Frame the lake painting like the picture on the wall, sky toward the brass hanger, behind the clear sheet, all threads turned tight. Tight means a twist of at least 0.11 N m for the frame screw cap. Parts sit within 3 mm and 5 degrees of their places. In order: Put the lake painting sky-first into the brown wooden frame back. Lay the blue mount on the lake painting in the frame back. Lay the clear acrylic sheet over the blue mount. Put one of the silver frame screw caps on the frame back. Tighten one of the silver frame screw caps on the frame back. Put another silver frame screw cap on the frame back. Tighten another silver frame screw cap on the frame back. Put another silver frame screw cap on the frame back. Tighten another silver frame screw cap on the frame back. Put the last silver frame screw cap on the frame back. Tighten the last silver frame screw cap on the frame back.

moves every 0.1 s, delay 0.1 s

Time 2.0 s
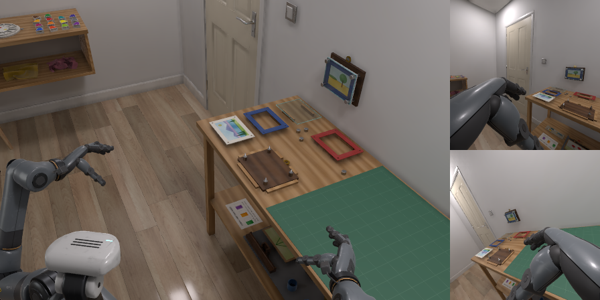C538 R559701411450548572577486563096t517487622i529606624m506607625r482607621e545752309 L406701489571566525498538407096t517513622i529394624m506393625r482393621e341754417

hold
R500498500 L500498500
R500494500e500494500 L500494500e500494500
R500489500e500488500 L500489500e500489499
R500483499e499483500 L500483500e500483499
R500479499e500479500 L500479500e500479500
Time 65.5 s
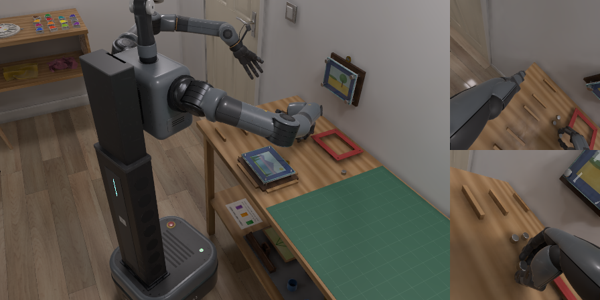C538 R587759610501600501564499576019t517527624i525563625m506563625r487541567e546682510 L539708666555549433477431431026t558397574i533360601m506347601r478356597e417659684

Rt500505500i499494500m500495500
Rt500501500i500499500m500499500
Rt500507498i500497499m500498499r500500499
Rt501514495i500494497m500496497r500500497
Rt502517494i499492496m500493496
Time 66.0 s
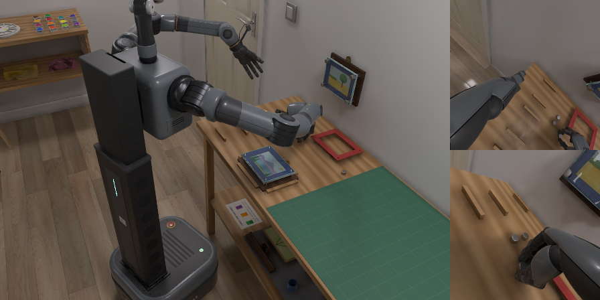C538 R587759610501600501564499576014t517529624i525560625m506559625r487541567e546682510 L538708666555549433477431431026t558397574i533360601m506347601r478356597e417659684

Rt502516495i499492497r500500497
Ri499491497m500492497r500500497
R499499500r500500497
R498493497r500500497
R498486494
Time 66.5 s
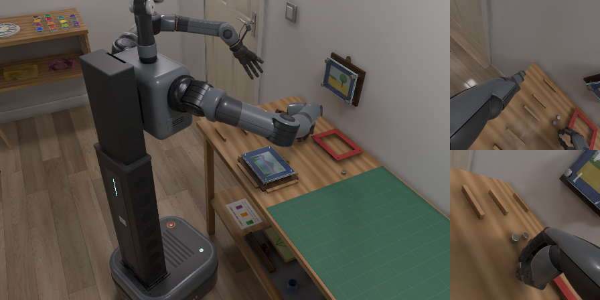C538 R587759610501600501564499576011t517531623i525559625m506559624r487541562e546682510 L539708666555549433477431431026t558397574i533360601m506347601r478356597e417659684

R498478491r500501497
R496473487
R492472477500502500500
R489475468500505500500r500501498
R487483459500508500500
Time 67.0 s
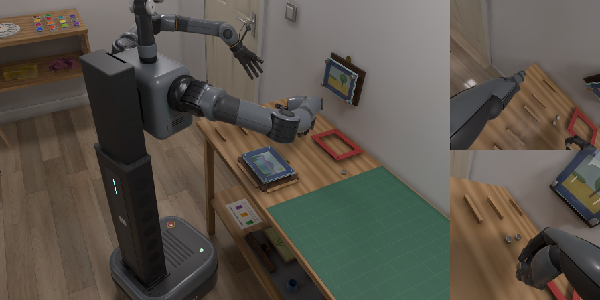C538 R584748603501600501565498576011t517531623i525559625m506559624r487542558e544672503 L539708666555549433477431431026t558397574i533360601m506347601r478356597e417659684

R485492454500509500500
R484497451500510501500
R485498451500510501500
R485498451499511500500
R484498452499511500500
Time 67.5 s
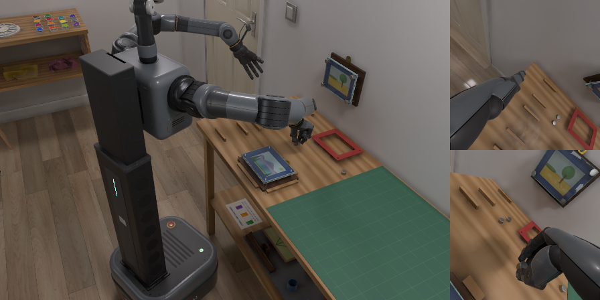C538 R577743578502600502577498564011t517531623i525559625m506559624r486542557e533649490 L539708666555549432477431431026t558397574i533360601m506347601r478356597e418659684

R485498454500510501500
R486499456500508501500
R489500461500506500500
R492502468500504500500
R494503475
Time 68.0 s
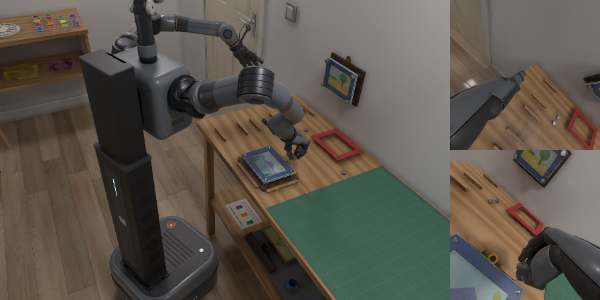C538 R569742554502600501586498550011t517531623i525559625m506559624r486542557e520629489 L538708666555549433477431431026t558397574i533360601m506347601r478356597e417659684

R496503481
R497502490499500501500
hold
R500500500
hold
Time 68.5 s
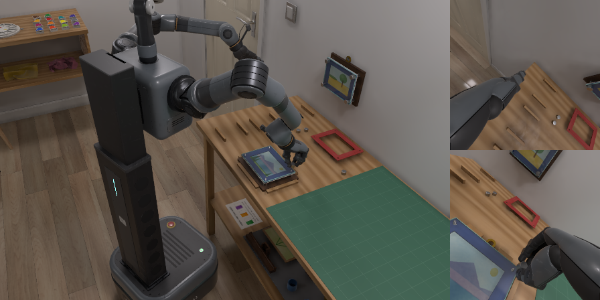C538 R567743546501600501587499549011t517531623i525559625m506559624r486542557e517625489 L539708666555549433477431431026t558397574i533360601m506347601r478356597e417659684

R500500500
R499504502
R498509504
R499510504
R500508501500500499500
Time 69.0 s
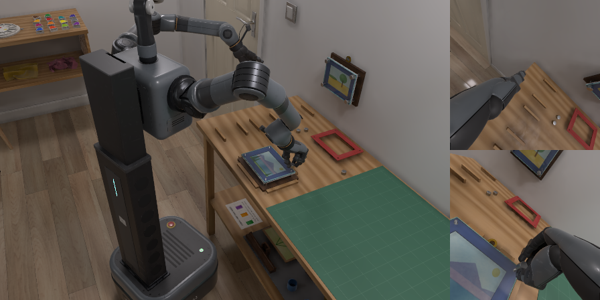C538 R566745547501600501587499549011t517531623i525559625m506559624r486542557e518627489 L538708666555549433477431431026t558397574i533360601m506347601r478356597e417659684

R500506500
R499505500
R500505500
R500504500
hold
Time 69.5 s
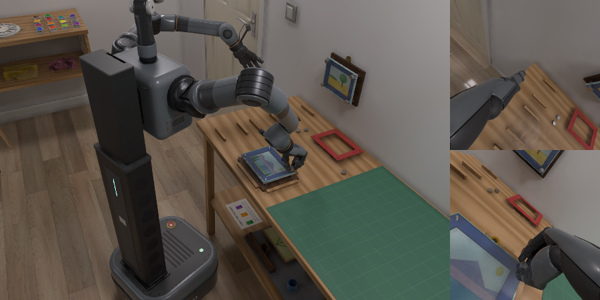C538 R566749547502600501587498549011t517531623i525559625m506559624r486542557e520630488 L538708666555549433477431431026t558397574i533360601m506347601r478356597e417659684

hold
R500501500500510500500
R501501500500522500500
R501501500500536501500
R501501500500548501500
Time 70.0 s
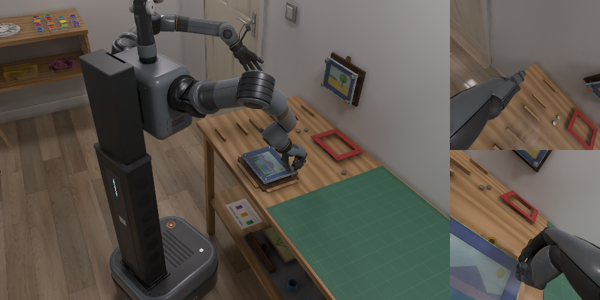C538 R567749547502600501594498535011t517531623i525559624m506558624r486542557e521632487 L538708666555549433477431431026t558397574i533360601m506347601r478356597e417659684

R501501500500553500500
R501501500500554500500
R501501500500554500500
R501501500500554500500
R501501500500554501500e522533519
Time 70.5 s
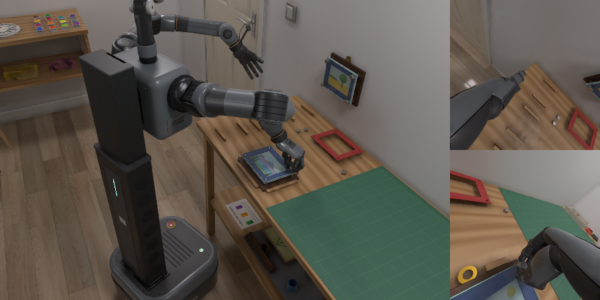C538 R567749547502600501583499444011t517531623i525559624m506558624r486542557e534649490 L538708666555549433477431431026t558397574i533360601m506347601r478356597e417659684

R501501500500554501500
R500501500500554500500
R500501499500554500500
R500501499500554500500
R500501499501554500500
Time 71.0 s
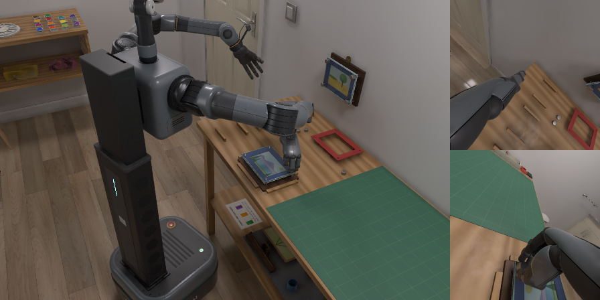C538 R567750547502600501497501400011t517531623i525559624m506558624r486542557e542663498 L539708666555549433477431431026t558397574i533360601m506347601r478356597e417659684

R500501499501554500500t503516495
R500501500501553500500
R500501500501553500500
R500501499501554500500
R500501499501554500500
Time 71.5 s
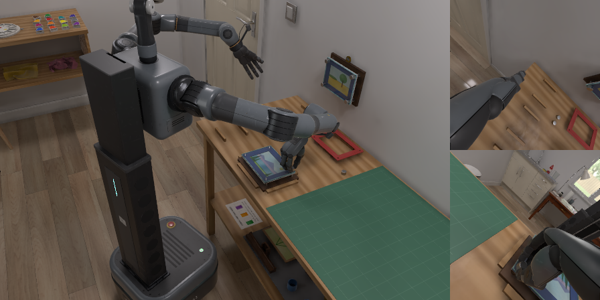C538 R567750546502600500414502449011t517531623i525559624m506558624r486542557e542668498 L539708666555549433477431431026t558397574i533360601m506347601r478356597e417659684

R500501499501554500500
R500501500501554500500
R500501500501553500500
R500501500501553499500
R499501501500553499500
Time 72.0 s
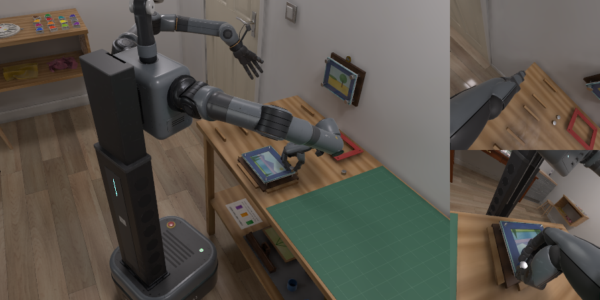C538 R566750546501600501411500546011t517531623i525559624m506558624r486542557e535659489 L539708666555549433477431431026t558397574i533360601m506347601r478356597e417659684

R500501501500554500500
R500501501501554500500e482457502
R501500500501551499500
R501500500500547498500
R500501498499533499500
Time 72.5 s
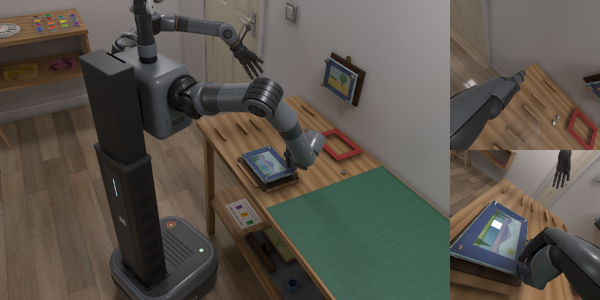C538 R567750547501600502489499599011t518531623i525559624m506558624r486542557e526637488 L539708666555549433477431431026t558397574i533360601m506347601r478356597e418659684

R499501498499514500500
hold
hold
R500501498t501514496m500495498
R501500499500498499500t501506499i500496499m500497499
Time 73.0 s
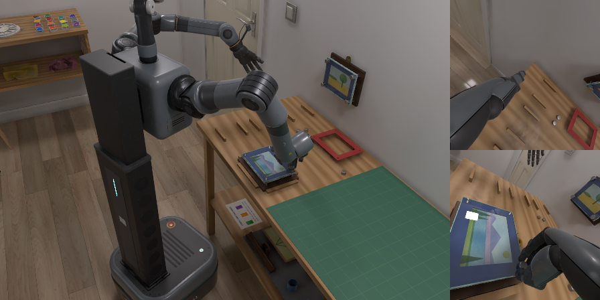C538 R566750547501600501519499598011t518531623i525559625m506558624r486542557e522633487 L539708666555549433477431431026t558397574i533360601m506347601r478356597e417659684

R501500499500492499500t500499500i500500499m500499500
R502500500500483500500t500499500i500501500m500501500 L501500499
R501500501500467500500t500498500i500501500m500502500
R500500501500452500500t500498500i500502500m500503500
R500501500499446500500t500497500i500503500m500504500 L500500501
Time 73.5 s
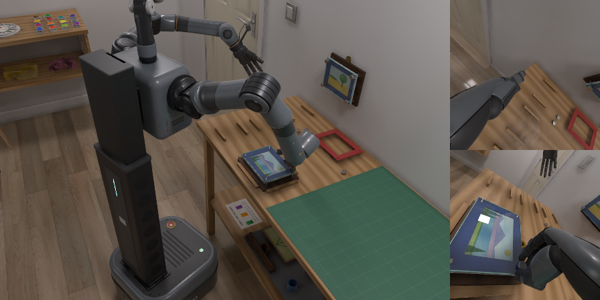C538 R567749547502600501492499600016t518528624i525561625m506559624r486542557e525636488 L539708666555549433477431431026t558397574i533360601m506347601r478356597e418659684

R500501498498445500500t499496499i501507500m500508500r500499504
R500501497498446500500r500498506
R501500498498446500500t499499500r500498508
R501500499499445500500t499501500e518538515
R501500500499445500500r500500504
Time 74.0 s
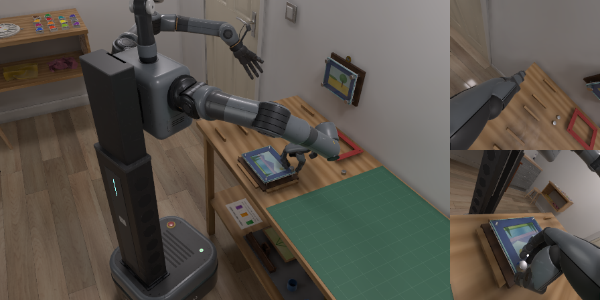C538 R567750547502600501412501548028t517524623i525568625m506567624r487540562e534659488 L539708666555549433477431431026t558397574i533360601m506347601r478356597e418659684

R500499501498445500500
R500499500498445500500
R500500500498445500500r500500501
R500500500499446499500
R500499500499446499500
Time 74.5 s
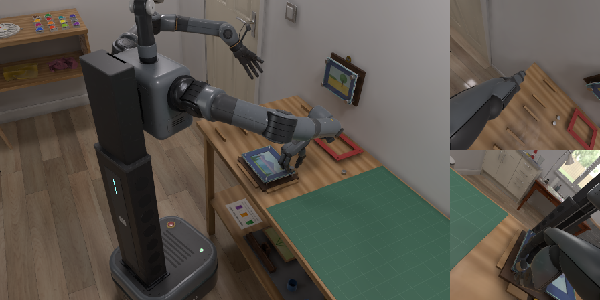C538 R567750547501600501413502450027t517525623i525568625m506568624r487540566e542669498 L539708666555549433477431431026t558397574i533360601m506347601r478356597e417659684

R500499500499445499500
R500499500499445500500
R500499500499446500500
R500500500499447499500
R500500500500447499500
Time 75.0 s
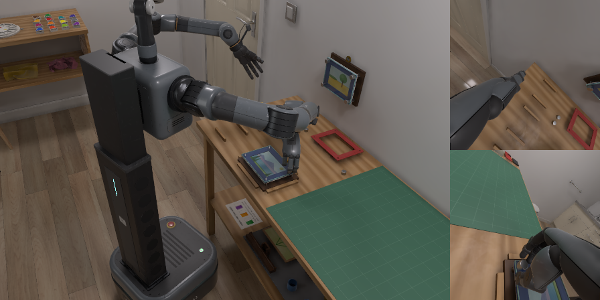C538 R567750547501600501498501400027t517525623i525568625m506568624r487540567e542665498 L539708666555549433477431431026t558397574i533360601m506347601r478356597e417659684

R500499500500447500500
R499499499499446500500
R499499499500447500500
R499500500500447500500
R500500500500446500500
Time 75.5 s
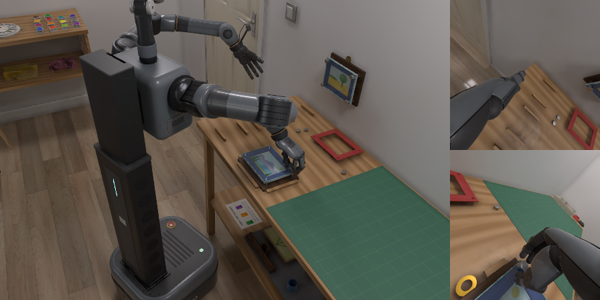C538 R567750547501600501583499445027t517525623i525568625m506568624r487540567e534650490 L539708666555549433477431431026t558397574i533360601m506347601r478356597e418659684

R500500499500447500500
R500499499500447500500
R500499499501450500500
R501499498501469500500e490488499
hold
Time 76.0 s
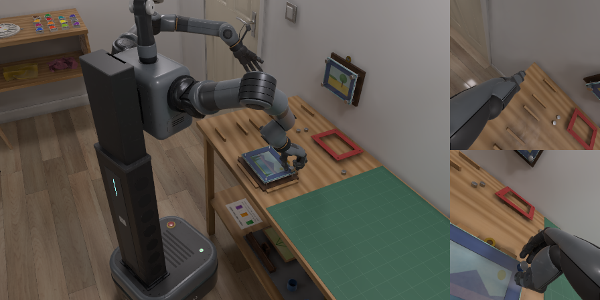C538 R566750547502600500591499540027t517525623i525568625m506568624r487540567e522632488 L539708666555549433477431431026t558397574i533360601m506347601r478356597e418659684

R502500500501499500500
hold
hold
R501499500500501500500t500502500i500497500m500498500
Rt500504500i500495500m500495500
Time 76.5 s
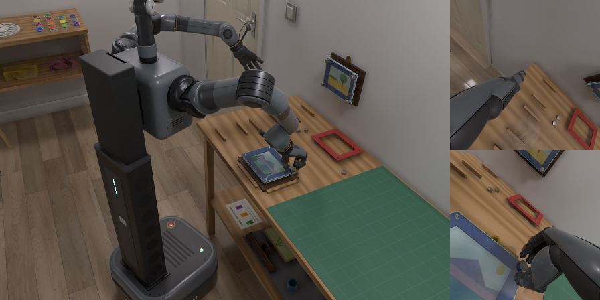C538 R567750547502600501587498549027t517525623i525568625m506568624r487540567e521631487 L539708666555549433477431431026t558397574i533360601m506347601r478356597e418659684

R500500500500501500500i500495500
R500500500500502500500t500504500i500495500m500495500
R500500501500503500500i500495500m500495500
R500500501500505500500t500498500i499495500m500495500
R500500500500508500500i499494500m500495500
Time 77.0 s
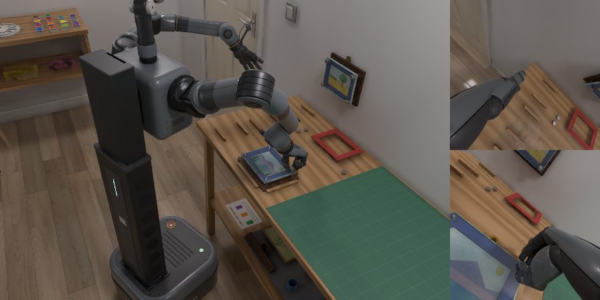C538 R567750547501600501589498546016t516529623i525562625m506561624r487540567e521632487 L539708666555549433477431431026t558397574i533360601m506347601r478356597e418659684

R500500500500513500500i500499500m500495500
R499500500500522500500t501505500i500497499m500499499
R499500500500530500500t501511498i500495498m500497498r500500498
R499501500500539500500t502516496i499492497m500494496r500500497
R500501500500547500500m500492496
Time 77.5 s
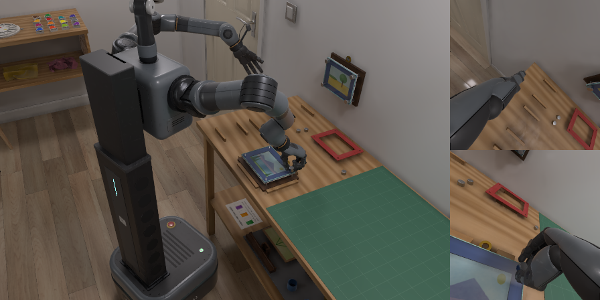C538 R567750547502600501599498515013t517529623i525559625m506559625r487540566e524635487 L539708666555549433477431431026t558397574i533360601m506347601r478356597e418659684

R500500500500551501500t502515496i499491497m500491496r500500497
R500500501500552501500r500500497 L500500500
R499500501500552500500
R499500501500551500500r500500497
R499501501500551500500
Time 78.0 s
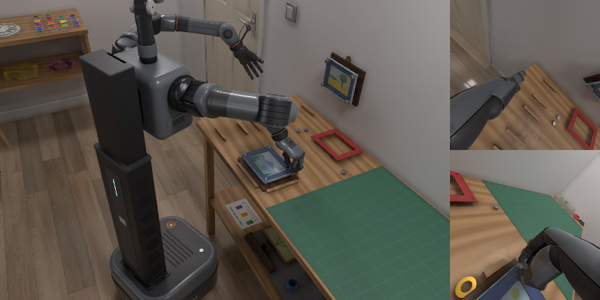C538 R567750547501600501571500429011t516530623i524558625m506559624r487540562e536653492 L539708666555549433477431431026t558397574i533360601m506347601r478356597e418659684

R500501501500551500500
R500500501500551501500r500501497e510520514
R500500501501552501500
R501501501501552500500
R501500501500551500500
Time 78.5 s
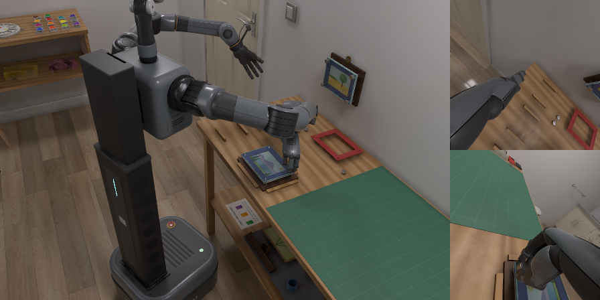C538 R567750547501600501482501402011t517531623i524558625m506559624r487541558e542666499 L539708666555549433477431431026t558397574i533360601m506347601r478356597e418659684

R501500501500551500500t501514496r500501499
R501501501501551500500
R501501501501552499500
R501500501501552499500
R501500501501551500500
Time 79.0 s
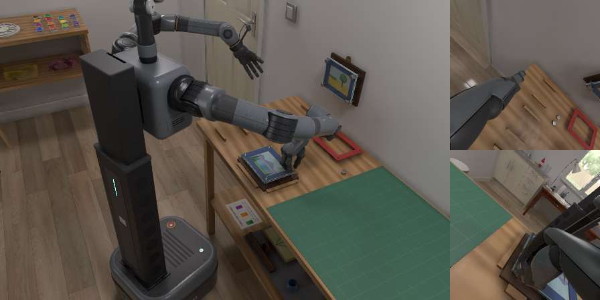C538 R567750547501600500409501459011t516531623i524558625m506559624r486542556e541669497 L539708666555549433477431431026t558397574i533360601m506347601r478356597e418659684

R501501501501551500500
R501500500501551499500
R501500500501551499500
R502500500501551500500
R502500501501551500500
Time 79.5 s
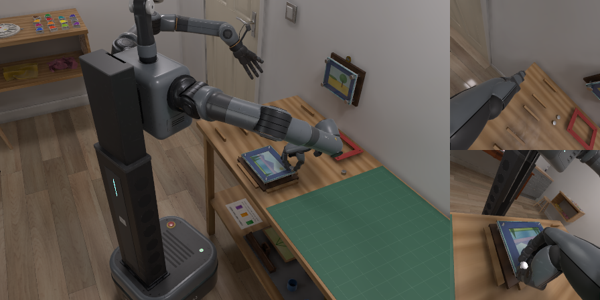C538 R566750547501600500414501551011t516531623i525558625m506559624r486542556e534659488 L538708666555549433477431431026t558397574i533360601m506347601r478356597e417659684

R502500501500551499500
R502500501500551499500e483456505
R502500500500549499500
R503500500500546499500
R502501498500531499500m500493497
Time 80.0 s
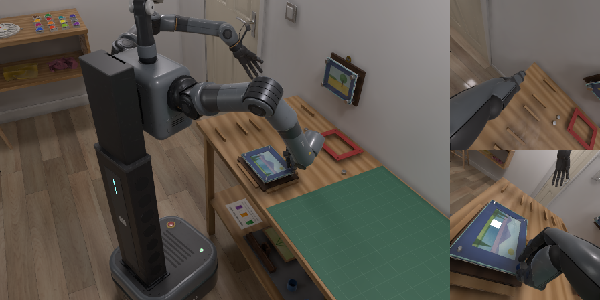C538 R566750547501600501491499600011t517530623i524558625m506558624r486542556e526636488 L538708666555549433477431431026t558397574i533360601m506347601r478356597e417659684

R501500498500513499500
R501500498m500494498
L501500499
Rt501513496i499492497
Rt501506499i500496499m500497499
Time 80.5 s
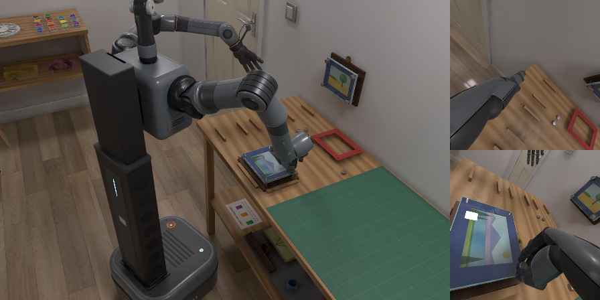C538 R566750547501600501519499598012t516530623i525558625m506558625r486542556e522633487 L538708666555549433477431431026t558397574i533360601m506347601r478356597e417659684

R502500499t500499500i500500499m500500499
R502499499500494500500i500501500m500501500
R502499499500485500500t500498500i500501500m500501500
R501500501500471499500t500498500i500501500m500502500
R500500502500456500500t500496500i500502500m500504500
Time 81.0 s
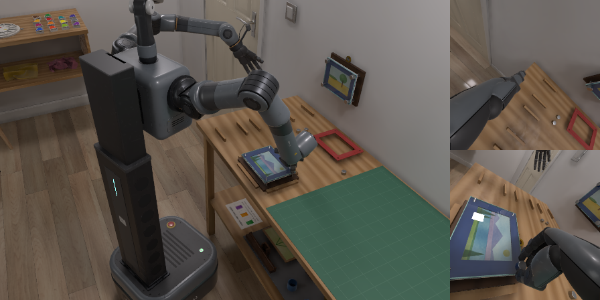C538 R567749547502600501505499600016t517528624i525562625m506560625r486542556e523633488 L538708666555549433477431431026t558397574i533360601m506347601r478356597e418659684

R499501501500447501500t500494500i501508499m500508500r500499504
R499501498499445501500r500498506
R499501496498445500500t500499500i500505500r500498508
R500501497498445500500t500502500i500501500 L499500501
R500501498498445500500r500500504e519542514 L499500501
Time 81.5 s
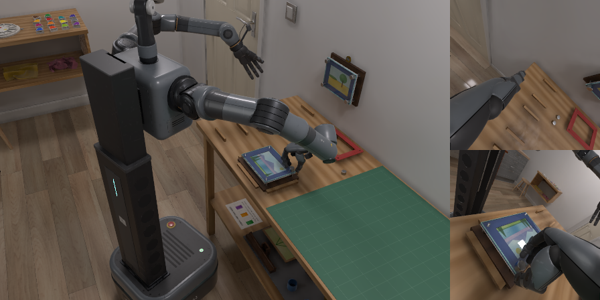C538 R567750547502600502421501561029t517523624i526569625m506568625r487540563e532653487 L539708666555549433477431431026t558397574i533360601m506347601r478356597e418659684

R500500499498445500500
R500500499498445500500r500500502
R499500499498445500500
R500500499498445500500
R500500499498445500500
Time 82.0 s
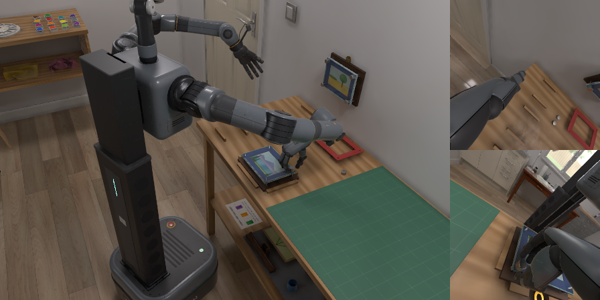C538 R567750548502600502406502465027t517525624i525568625m506568625r487540567e540668495 L539708666555549433477431431026t558397574i533360601m506347601r478356597e417659684

R500500499498445500500
R500499499498445500500
R500499499499445499500
R500499499499445499500
R499500499499446499500
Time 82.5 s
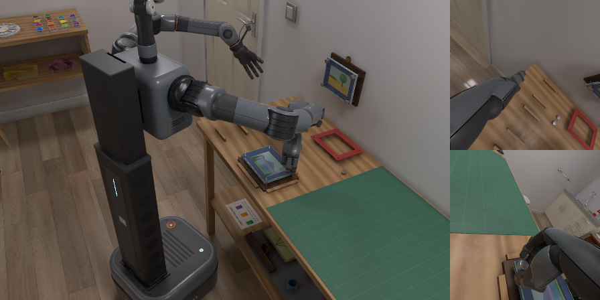C538 R567750547501600502481502402027t517525624i525568625m506568625r487540567e542667499 L539708666555549433477431431026t558397574i533360601m506347601r478356597e417659684

R499500500499447500500
R500500500499447500500
R500499500500447500500
R499499499500446500500
R499499499500446499500
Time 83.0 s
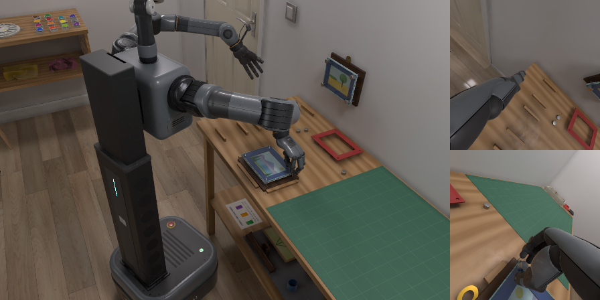C538 R567750548501600501573500432027t517525624i525568625m506568625r487540567e537655492 L539708666555549433477431431026t558397574i533360601m506347601r478356597e417659684

R500500499500447499500
R500500499500447500500
R500500499500446500500
R500499500500447500500
R501499499500463500500
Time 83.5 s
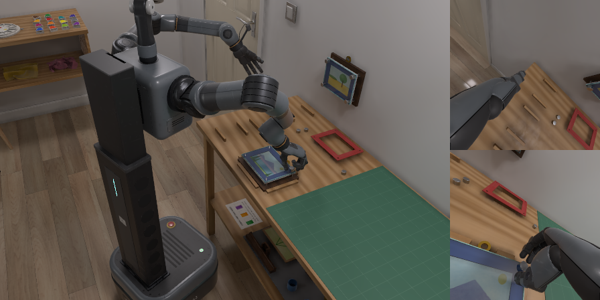C538 R567750547502600500596498527027t517525624i525568625m506568625r487540567e524635488 L539708666555549433477431431026t558397574i533360601m506347601r478356597e418659684

R502499499501485500500
hold
hold
R500500500t500501500i500499500m500498500
R500501499t500505500i500495500m500494500
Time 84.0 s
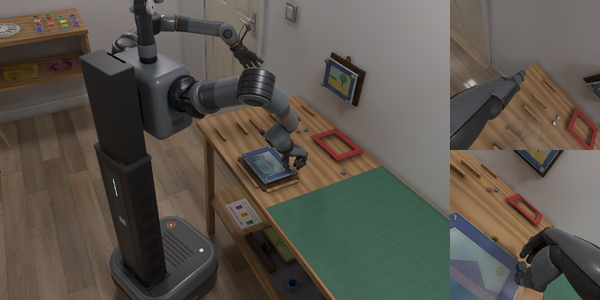C538 R567749547502600501587498548027t517525624i525568625m506568625r487540567e521631488 L539708666555549433477431431026t558397574i533360601m506347601r478356597e417659684

R500501499500501500500
R500500500500502500500t500505500i500495500m500494499
R500500501500503500500t500504500i500495500m500494499
R500500501500504500500t500499500i500495500m500494500
R500500500500508500500i500495500m500498500
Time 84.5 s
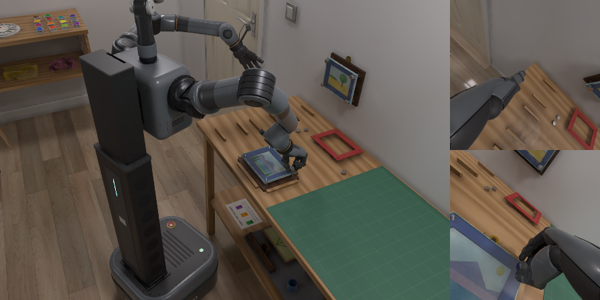C538 R567750547502600501589498545015t516530624i525562625m506560625r487540567e521631488 L539708666555549433477431431026t558397574i533360601m506347601r478356597e417659684

R500500500500513500500t501505499i500499499
R500500500500522501500t501512497i500497499m500497498r500500498
R500500500500530501500t502517496i500495498m500495497r500500497
R500500500500540500500t502513496
R500500501500547500500t502514496m500494497r500500497
